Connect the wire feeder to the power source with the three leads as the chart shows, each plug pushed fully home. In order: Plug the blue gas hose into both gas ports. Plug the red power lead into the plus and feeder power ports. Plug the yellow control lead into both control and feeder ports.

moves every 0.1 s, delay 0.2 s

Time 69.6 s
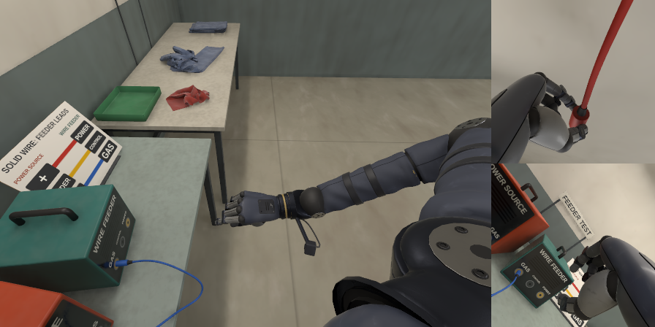C546 R490633327427567513433432470022t515521624i515573626m506543574r490540566l479539559e602567326 L305419166465426442585501447010t518470624i518436625m507455563r490457556l478459551e376525192 E469546

L521483502499506500500
L522483502499506500500
L523488502499506500500
L523495501500506500500
L521500500500506500500
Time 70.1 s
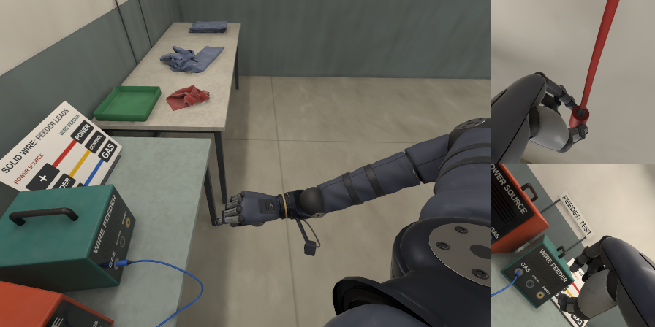C546 R490633327427567513433432470022t515521624i515573626m506543574r490540566l479539559e602567326 L314410167459425448578501438010t518470624i518436625m507455563r490457556l478459551e379517192 E469546

L520500501500506500500
L520500501500506501500
L521499501500506501500
L522499501500506500500
L523498502500506499500
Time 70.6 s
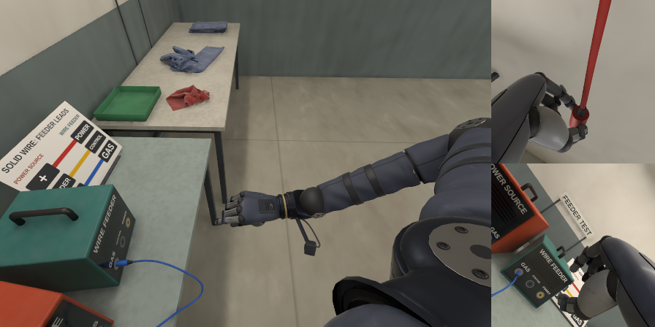C546 R490633327427567513433432470022t515521624i515573626m506543574r490540566l479539559e602567326 L327410168453425453570501429010t518470624i518436625m507455563r490457556l478459551e379520189 E469546

L523498501500506499500
L522498501500506500500
L521499501501506500500
L521499501501507499500
L522499502500507499500
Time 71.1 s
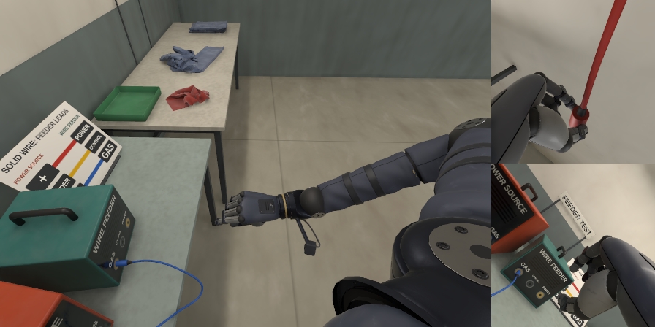C546 R490633327427567513433432470022t515521624i515573626m506543574r490540566l479539559e602567326 L338409169448426458561501421010t518470624i518436625m507455563r490457556l478459551e379519188 E469546

L521499501500506499500
L514499500
hold
hold
hold
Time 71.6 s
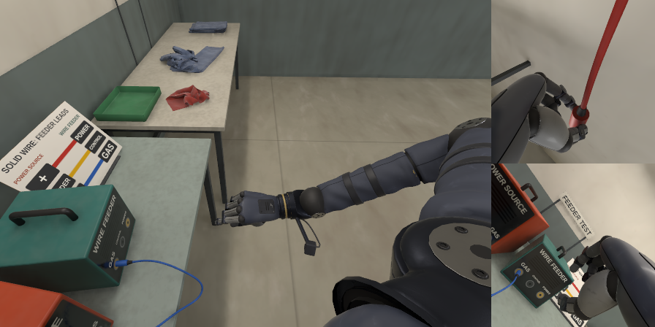C546 R490633327427567513433432470022t515521624i515573626m506543574r490540566l479539559e601567326 L346409170443427463555500416010t518470624i518436625m507455563r490457556l478459551e380517188 E469546

hold
hold
hold
hold
hold
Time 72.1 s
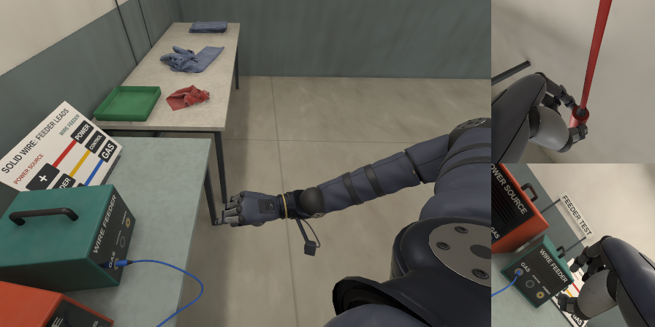C546 R490633327427567513433432470022t515521624i515573626m506543574r490540566l479539559e602567326 L346409170443427463555500416010t518470624i518436625m507455563r490457556l478459551e380517188 E469546

hold
hold
hold
hold
hold
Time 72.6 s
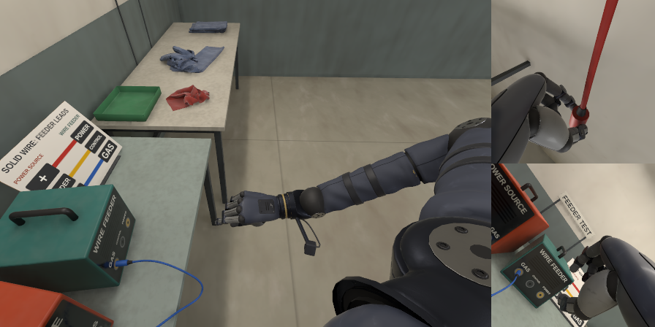C546 R490633327427567513433432470022t515521624i515573626m506543574r490540566l479539559e602567326 L346409170443427463555500416010t518470624i518436625m507455563r490457556l478459551e380517188 E469546

hold
hold
hold
hold
hold
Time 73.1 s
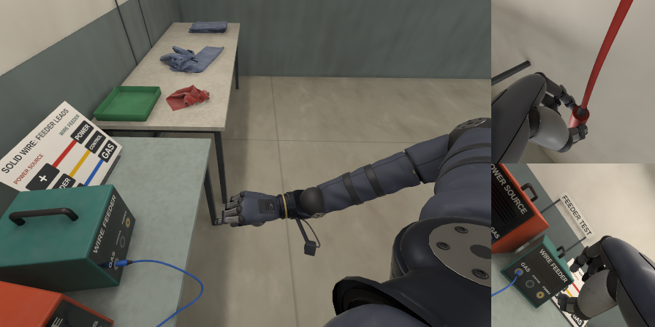C546 R490633327427567513433432470022t515521624i515573626m506543574r490540566l479539559e602567326 L346409170443427463555500416010t518470624i518436625m507455563r490457556l478459551e380517188 E469546

hold
hold
hold
hold
hold
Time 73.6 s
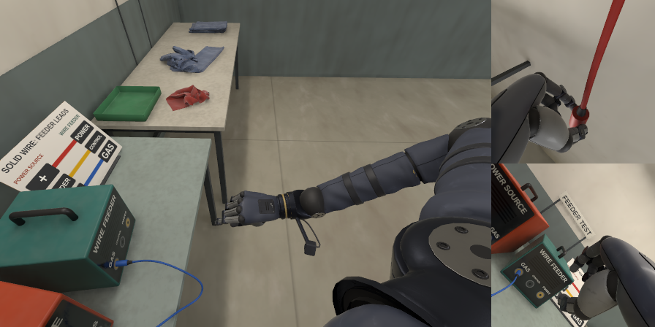C546 R490633327427567513433432470022t515521624i515573626m506543574r490540566l479539559e602567326 L346409170443427463555500416010t518470624i518436625m507455563r490457556l478459551e380517188 E469546

hold
hold
hold
hold
hold
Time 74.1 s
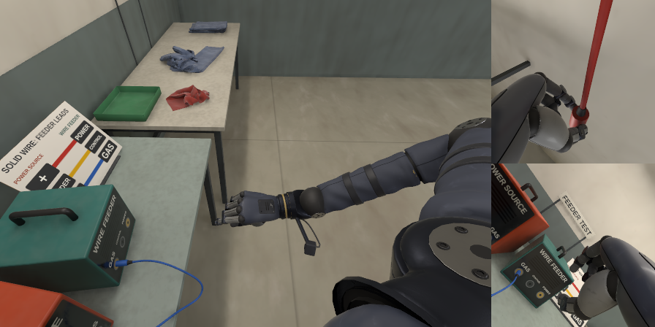C546 R490633327427567513433432470022t515521624i515573626m506543574r490540566l479539559e602567326 L346409170443427463555500416010t518470624i518436625m507455563r490457556l478459551e380517188 E469546

hold
hold
hold
hold
hold
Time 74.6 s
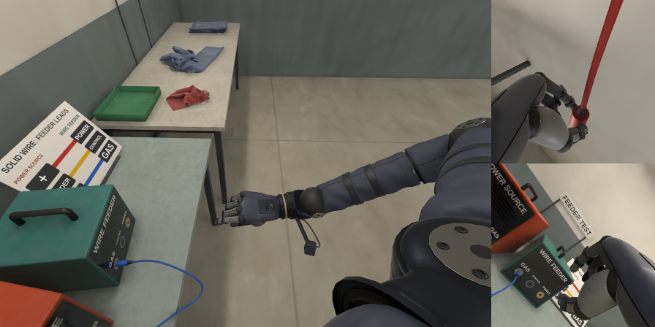C546 R490633327427567513433432470022t515521624i515573626m506543574r490540566l479539559e602567326 L346409170443427463555500416010t518470624i518436625m507455563r490457556l478459551e380517188 E469546

hold
hold
hold
hold
hold
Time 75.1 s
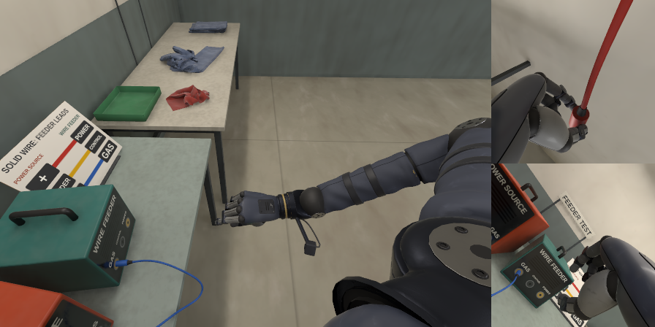C546 R490633327427567513433432470022t515521624i515573626m506543574r490540566l479539559e602567326 L346409170443427463555500416010t518470624i518436625m507455563r490457556l478459551e380517188 E469546

hold
hold
hold
hold
hold
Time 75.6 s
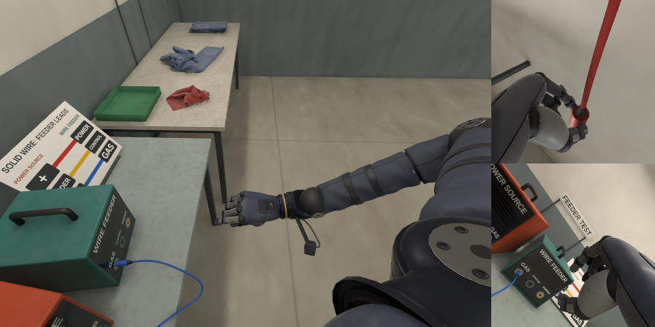C546 R490633327427567513433432470022t515521624i515573626m506543574r490540566l479539559e602567326 L346409170443427463555500416010t518470624i518436625m507455563r490457556l478459551e380517188 E469546

L500499501500501500500
L500499502 B500500501
R499500500 L500499502 B500500502
R498500500 L500499502 B500500504
R498500500500499500500 L500499503 B499500505
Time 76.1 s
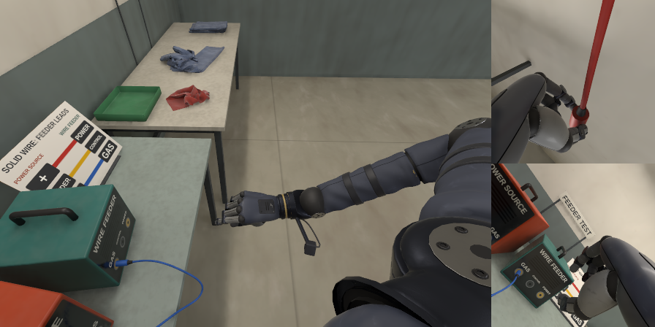C546 R490633327427567513433432470022t515521624i515573626m506543574r490540566l479539559e602567326 L345409170443427463554500416010t518470624i518436625m507455563r490457556l478459551e380517188 E469546

R498500500 L499499504 B499500507
R498500499 L499499505500501500500 B499500508
R498500499500499500500 L499499506500502500500 B499500509
L498499509 B499500509
R499499500 L497499511500502501500 B499500510
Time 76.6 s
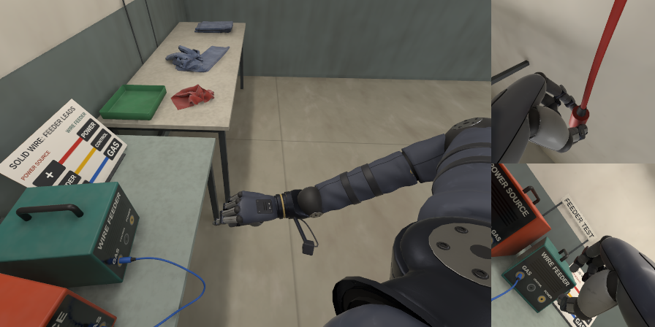C546 R488633326427567512433432469022t515521624i515573626m506543574r490540566l479539559e601567327 L345409173442427464553500415010t518470624i518436625m507455563r490457556l478459551e380517189 E469546

R499500500 L497499513 B499500512
R498500500 L497500513500502500500 B499500513
R498500500500499500500 L497500513500502500500 B498500514
L496499515500503500500e499502501 B498500514
R499499499 L497499516500503500500 B498500516
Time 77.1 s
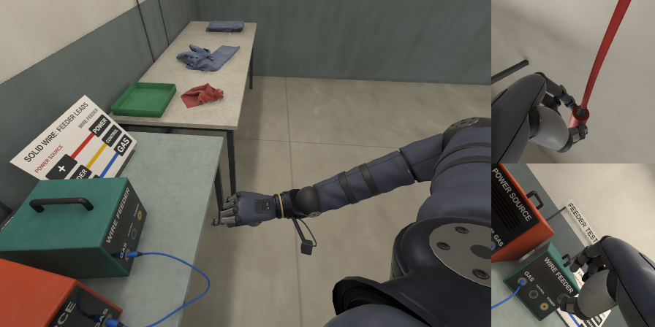C546 R487633326427567512433432468022t515521624i515573626m506543574r490540566l479539559e600567327 L343409179442426466550500414010t518470624i518436625m507455563r490457556l478459551e379518190 E469546

R499500499 L497499517500503500500 B498500517
R498500500 L496499520500503500500 B498500518
L495499521500503500500 B498500518
R499500500500499500500 L496500522500504500500 B498500519
L496500523499504500500 B498500520
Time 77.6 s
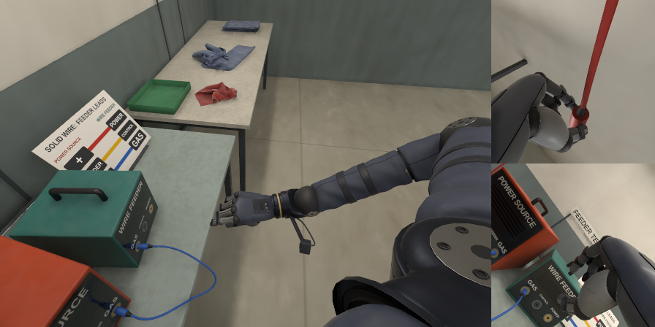C546 R487633326427567511433432468022t515521624i515573626m506543574r490540566l479539559e599567328 L340409189440427469545501411010t518470624i518436625m507455563r490457556l478459551e378519193 E469546

R499500499 L496499523500504500500 B498500520
L497499524500504500500 B498500521
R499500500 L497499526500504500500 B497500522
L497499526500504501500 B497500523
R499500500500499500500 L497499526500504501500 B497500523
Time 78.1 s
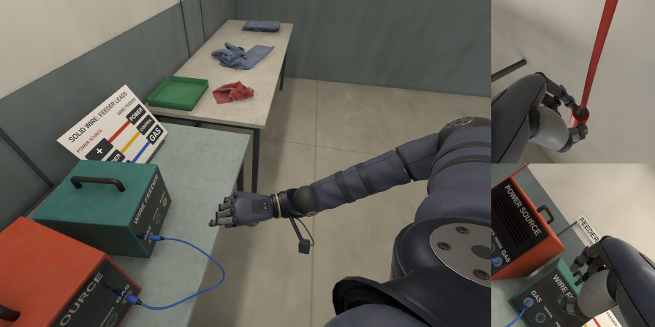C546 R486633326426567511434432468022t515521624i515573626m506543574r490540566l479539559e599568328 L338409203437427474538500408010t518470624i518436625m507455563r490457556l478459551e377520197 E469546

L498499527500504500500 B498500523
R499499500 L498500529499505500500 B498500524
L499500530500505500500 B497500524
R499500500 L500499530500505500500 B497500525
R500500499 L501498530500505500500 B497500525
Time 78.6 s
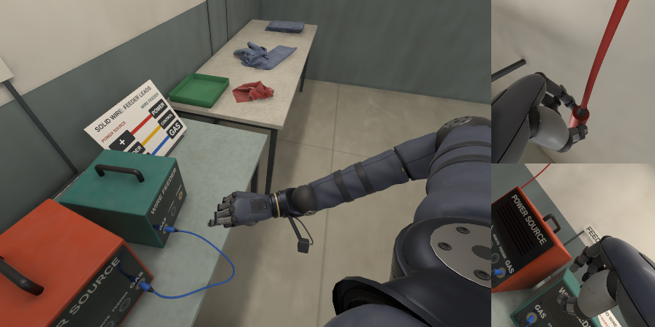C546 R485633326426567510434432467022t515521624i515573626m506543574r490540566l479539559e598568328 L336409218435427479531500405010t518470624i518436625m507455563r490457556l478459551e377520203 E469546

L501499530500505500500 B497500525
L500500532500505500500 B497500525
R500500500 L501499531500505501500 B497500526
L502499532500505500500 B497500526
L503500532500505500500 B497500525
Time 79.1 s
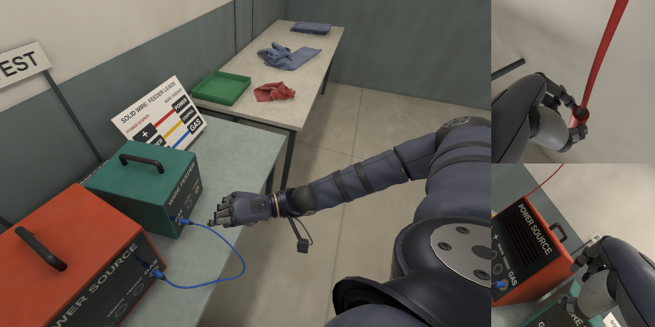C546 R485633326426567510434432467022t515521624i515573626m506543574r490540566l479539559e598568328 L336409235434426485522500402010t518470624i518436625m507455563r490457556l478459551e377520210 E469546

L504500532500505500500 B498500525
L504499532500505500500 B498500525
L505499532500505501500 B497500525
L505500531500505501500 B497500524
L506499529500505500500 B497500524
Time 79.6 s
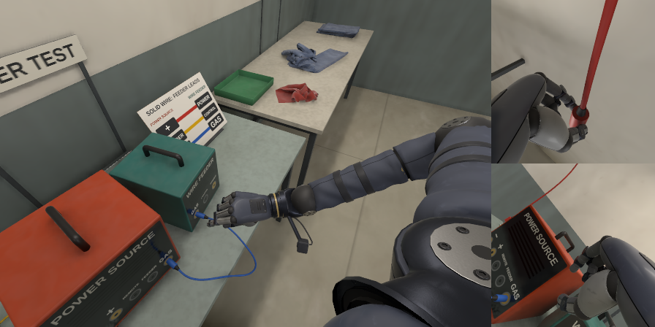C546 R485633326426567510434432467022t515521624i515573626m506543574r490540566l479539559e598568328 L337409253433427491513500401010t518470624i518436625m507455563r490457556l478459551e378519218 E469546

L506499529500505500500 B497500524
R501500500 L507499529500505500500 B497500524
L507499529500505500500 B498500523
R502500500 L507499529500505500500 B498500523
L508500529499504500500 B497500522
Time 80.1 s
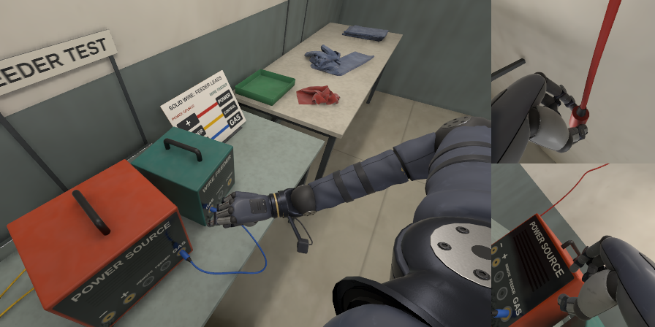C546 R485633326426567510434432467022t515521624i515573626m506543574r490540566l479539559e598568329 L340409269432427497503501400010t518470624i518436625m507455563r490457556l478459551e381518226 E469546

R501499500 L509500528500504501500 B497500521
R502499500 L509499525500505501500 B498500521
L509499525500505500500 B498500520
R501500500500501500500 L509499524500504500500 B498500519
R501500500 L509500525500504500500 B498500518
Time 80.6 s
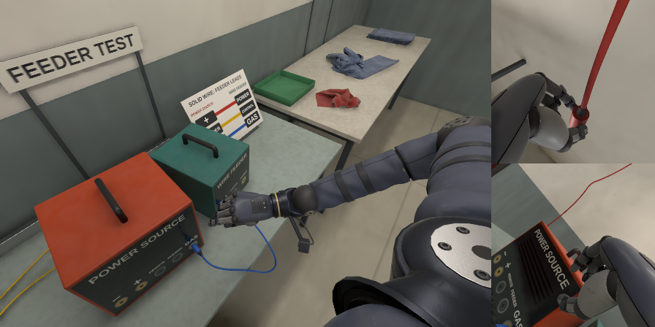C546 R486633326426567510434432467022t515521624i515573626m506543574r490540566l479539559e598567328 L344409284432426503495500400010t518470624i518436625m507455563r490457556l478459551e384517233 E469546

R502500500 L509499523500504500500t503473490 B498500518
R502500500 L509499521500503500500 B498500517
R502500500 L510499519500503500500 B498500516
R502500500 L509499518500504500500 B498500515
R502500500500501500500 L508499518500504500500 B498500514
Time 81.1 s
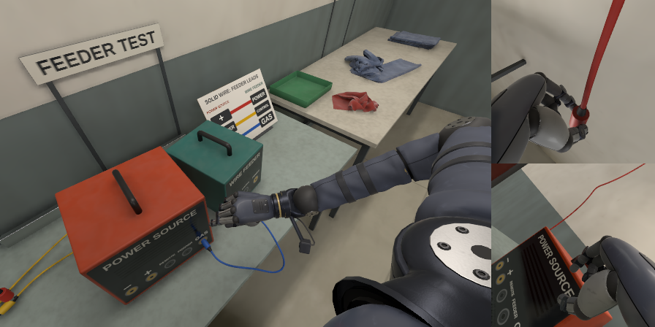C546 R487633326427567511434432468022t515521624i515573626m506543574r490540566l479539559e599567328 L349409296432427507489500401010t518471624i518436625m507455563r490457556l478459551e387515239 E469546

R502500500 L508499517500503500500 B499500513
R502499500 L508500516500503500500 B499500511
R503500500 L508499514 B499500510
R503500500 L508499514500502501500 B499500509
R502500500500501500500 L507499511500502501500 B499500509
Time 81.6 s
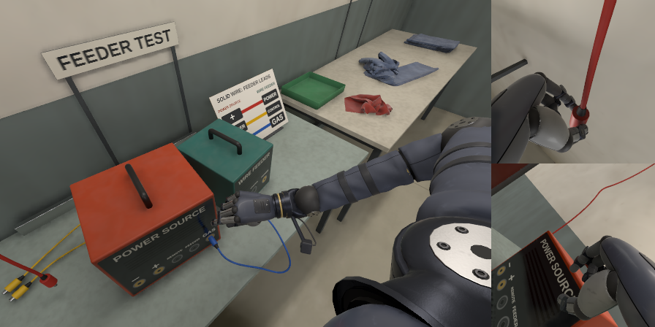C546 R487633326427567511433432468022t515521624i515573626m506543574r490540566l479539559e600567327 L352409305433427511483500401010t518471624i518436625m507455563r490457556l478459551e390514243 E469546

L505500509500502500500 B499500508
R502500500 L505499508500502500500 B499500506
L505499508500502500500 B499500505
R503500500500501501500 L505499507 B500500504
R503499500 L504499505500501500500
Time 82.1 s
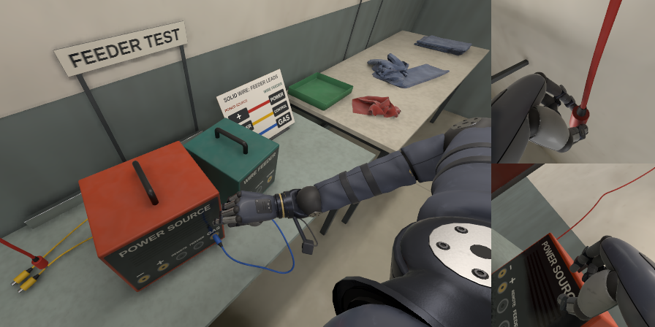C546 R489633326427567512433433469022t515521624i515573626m506543574r490540566l479539559e601567326 L355409311434426514479500402010t518471624i518436625m507455563r490457556l478459551e393513246 E469546

R503500500 L504499505
R502500500 L503500504500501500500
R502500500
R502499500500501500500 L501499500
hold
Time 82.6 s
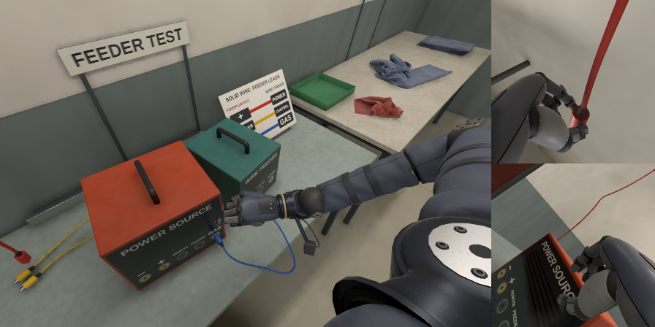C546 R490633326426566513433432469022t515521624i515573626m506543574r490540566l479539559e601567326 L357409314434427515478500402010t518471624i518436625m507455563r490457556l478459551e394512247 E469546

hold
hold
hold
hold
hold
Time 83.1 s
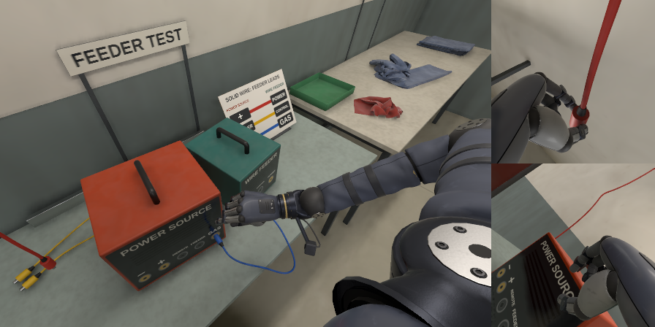C546 R490633327426566513433432470022t515521624i515573626m506543574r490540566l479539559e602567325 L357409314434427515478500402010t518471624i518436625m507455563r490457556l478459551e394512247 E469546

hold
hold
hold
hold
hold
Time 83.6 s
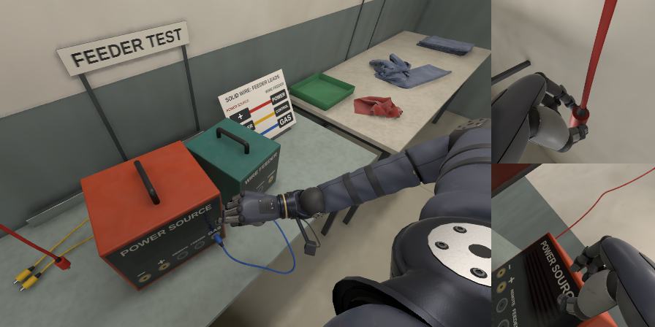C546 R490633327426566513433432470022t515521624i515573626m506543574r490540566l479539559e602567325 L357409314434427515478500402010t518471624i518436625m507455563r490457556l478459551e394512247 E469546

hold
hold
hold
hold
hold
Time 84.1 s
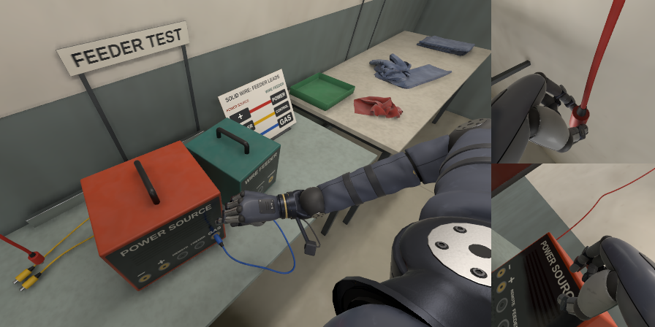C546 R490633327426566513433432470022t515521624i515573626m506543574r490540566l479539559e602567325 L357409314434427515478500402010t518471624i518436625m507455563r490457556l478459551e394512247 E469546

Lt501473490
hold
hold
hold
hold
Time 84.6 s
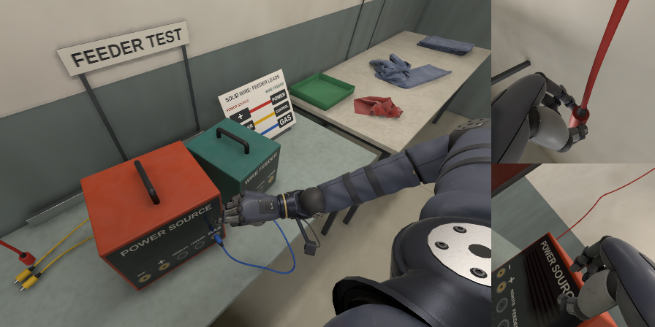C546 R490633327426566513433432470022t515521624i515573626m506543574r490540566l479539559e602567325 L357409314434427515478500402010t518470624i518436625m507455563r490457556l478459551e394512247 E469546

hold
hold
hold
hold
hold
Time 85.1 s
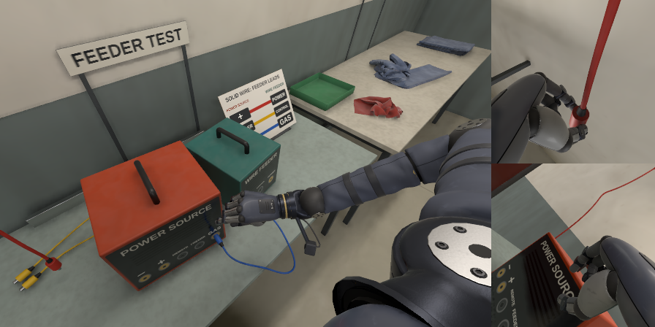C546 R490633327426566513433432470022t515521624i515573626m506543574r490540566l479539559e602567325 L357409314434427515478500402010t518470624i518436625m507455563r490457556l478459551e394512247 E469546

hold
hold
hold
hold
hold
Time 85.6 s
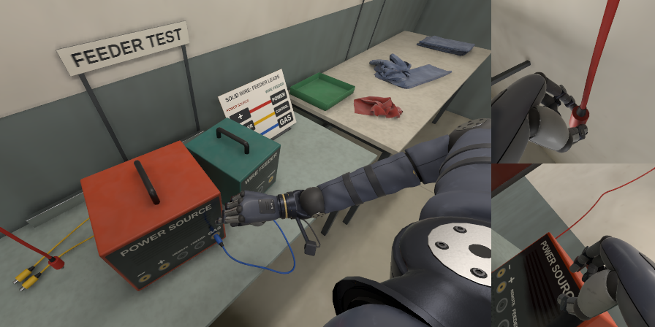C546 R490633327426566513433432470022t515521624i515573626m506543574r490540566l479539559e602567325 L357409314434427515478500402010t518470624i518436625m507455563r490457556l478459551e394512247 E469546

hold
hold
hold
hold
hold
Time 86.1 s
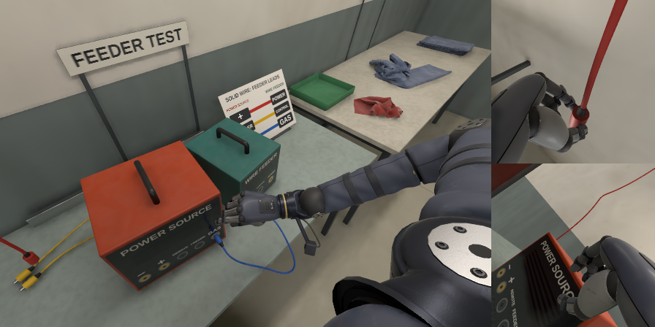C546 R490633327426566513433432470022t515521624i515573626m506543574r490540566l479539559e602567325 L357409314434427515478500402010t518470624i518436625m507455563r490457556l478459551e394512247 E469546

hold
hold
hold
hold
hold
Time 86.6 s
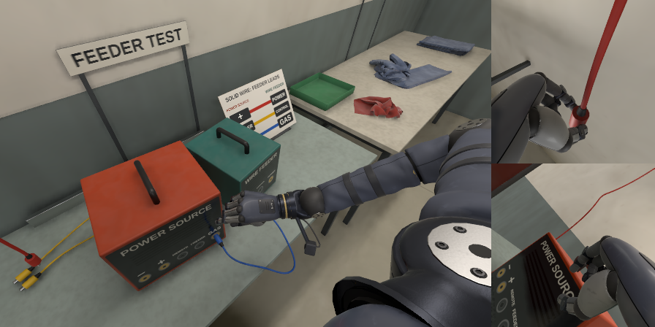C546 R490633327426566513433432470022t515521624i515573626m506543574r490540566l479539559e602567325 L357409314434427515478500402010t518470624i518436625m507455563r490457556l478459551e394512247 E469546

hold
hold
hold
hold
hold
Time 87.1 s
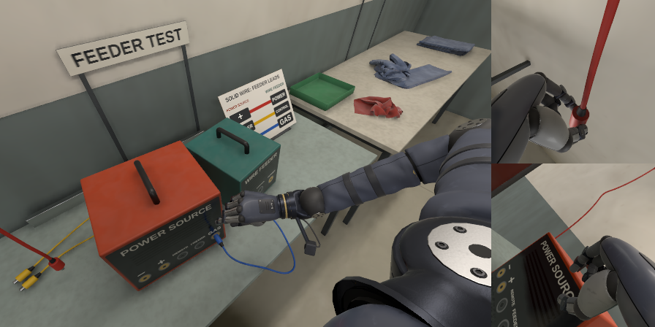C546 R490633327426566513433432470022t515521624i515573626m506543574r490540566l479539559e602567325 L357409314434427515478500402010t518470624i518436625m507455563r490457556l478459551e394512247 E469546

hold
hold
hold
hold
hold
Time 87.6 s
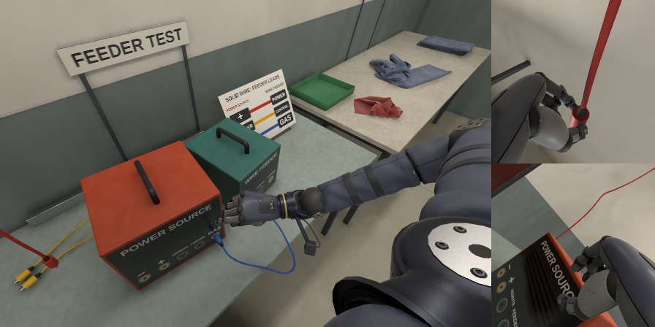C546 R490633327426566513433432470022t515521624i515573626m506543574r490540566l479539559e602567325 L357409314434427515478500402010t518470624i518436625m507455563r490457556l478459551e394512247 E469546

hold
hold
hold
hold
hold
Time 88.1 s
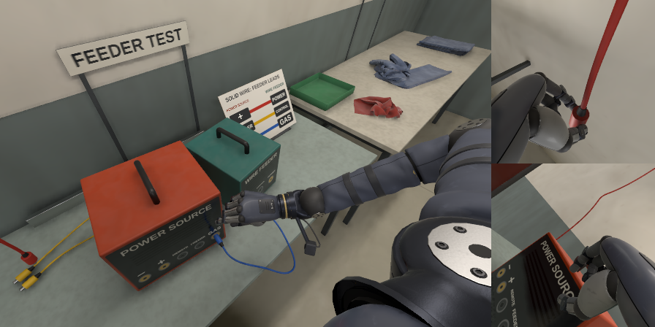C546 R490633327426566513433432470022t515521624i515573626m506543574r490540566l479539559e602567325 L357409314434427515478500402010t518470624i518436625m507455563r490457556l478459551e394512247 E469546

hold
hold
hold
hold
hold
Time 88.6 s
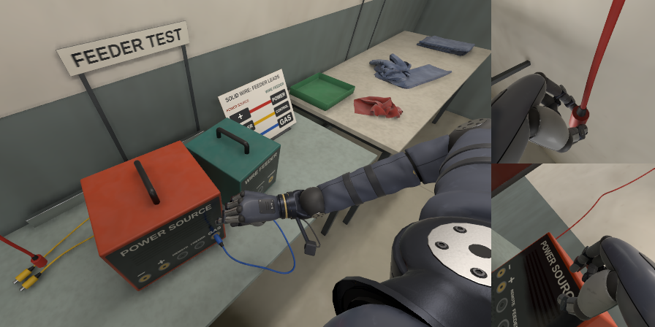C546 R490633327426566513433432470022t515521624i515573626m506543574r490540566l479539559e602567325 L357409314434427515478500402010t518470624i518436625m507455563r490457556l478459551e394512247 E469546

hold
hold
hold
hold
hold
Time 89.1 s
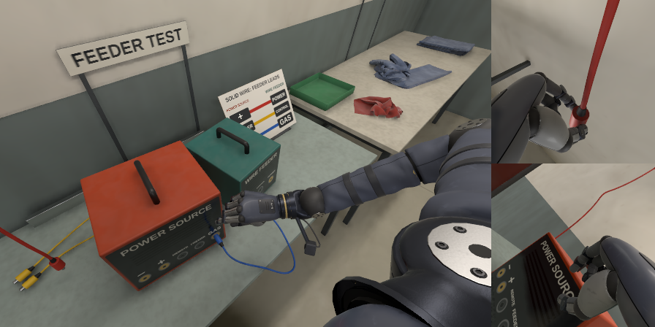C546 R490633327426566513433432470022t515521624i515573626m506543574r490540566l479539559e602567325 L357409314434427515478500402010t518470624i518436625m507455563r490457556l478459551e394512247 E469546

hold
hold
hold
hold
hold
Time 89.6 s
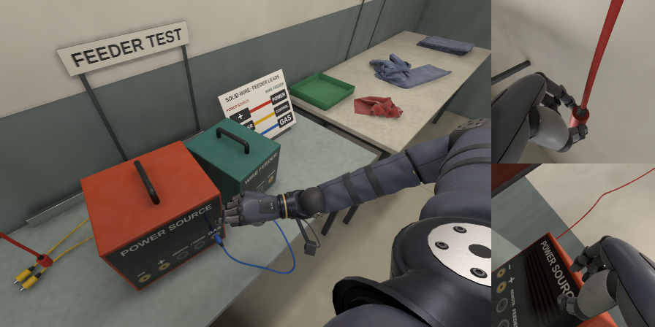C546 R490633327426566513433432470022t515521624i515573626m506543574r490540566l479539559e602567325 L357409314434427515478500402010t518470624i518436625m507455563r490457556l478459551e394512247 E469546

hold
hold
hold
hold
hold
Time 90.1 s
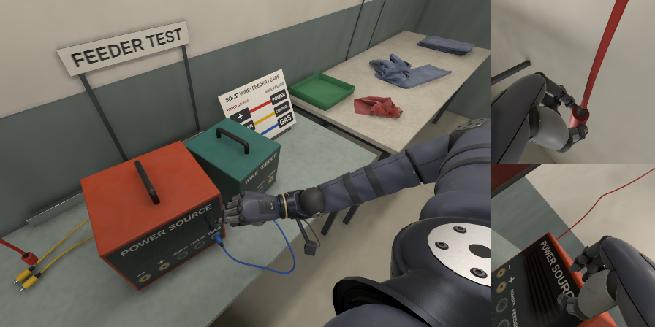C546 R490633327426566513433432470022t515521624i515573626m506543574r490540566l479539559e602567325 L357409314434427515478500402010t518470624i518436625m507455563r490457556l478459551e394512247 E469546

hold
hold
hold
hold
hold
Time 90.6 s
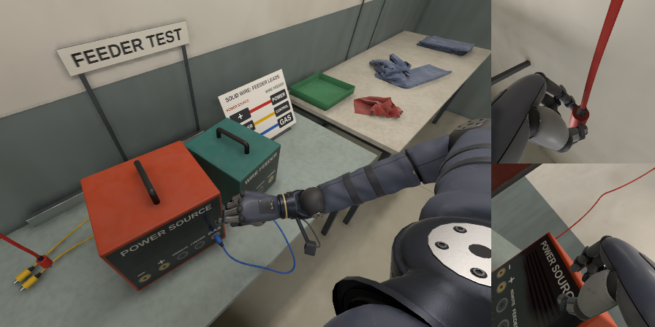C546 R490633327426566513433432470022t515521624i515573626m506543574r490540566l479539559e602567325 L357409314434427515478500402010t518470624i518436625m507455563r490457556l478459551e394512247 E469546

hold
hold
hold
hold
hold
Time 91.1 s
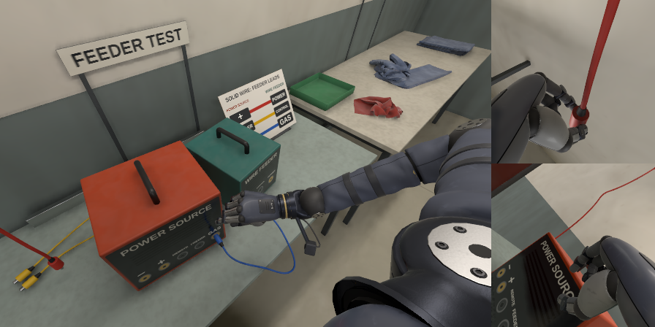C546 R490633327426566513433432470022t515521624i515573626m506543574r490540566l479539559e602567325 L357409314434427515478500402010t518470624i518436625m507455563r490457556l478459551e394512247 E469546

hold
hold
R496505496496502500500t500498500i500502500 L513499489
R492511492491504501500t500497500i500503500 L526499478
R489516489487506501500t500497500 L531499473
